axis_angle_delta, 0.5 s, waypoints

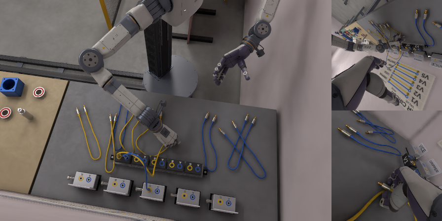R 458 -522 -1, 3 2 -100, 99 14 3, 12, tips 18 28 106, 17 66 108, 6 43 74, -10 40 66, -21 39 60. L 540 -250 330, 55 -84 2, 71 48 52, 96, tips 15 12 123, 21 -106 124, 4 -106 125, -13 -107 122, -28 -104 102. Base. Camera 680 -779 1184, -27 28 -92, 74 67 -1

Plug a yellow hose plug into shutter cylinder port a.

right position: 0.0 0.0 0.0; gripper: 0.4; thumb: 0.0 0.5 0.0; index: 0.1 -0.6 0.0; middle: 0.0 0.0 0.0; ring: 0.0 -0.1 0.0; little: 0.0 0.1 0.0
left thumb: 0.0 0.0 0.0; middle: 0.0 0.0 0.0
base: 0.0 0.0 0.0
